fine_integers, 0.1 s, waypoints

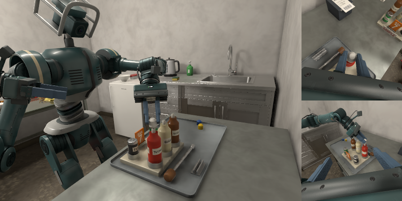R 350 -266 290, 54 79 -29, 84 -54 7, 110. L 553 -110 182, 38 -55 -75, -83 -56 0, 23. Base. Camera 832 -538 390, -53 80 -27, 84 54 -6
35023,-26601,29041,-18841,-10912,-14541,11000,55286,-10982,18163,23503,-12445,8988,2348,0,0,0

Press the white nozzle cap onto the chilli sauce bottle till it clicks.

35067,-26530,29123,-18842,-10911,-14539,11000,55333,-10948,16143,23587,-12339,9019,1367,0,-3,-1
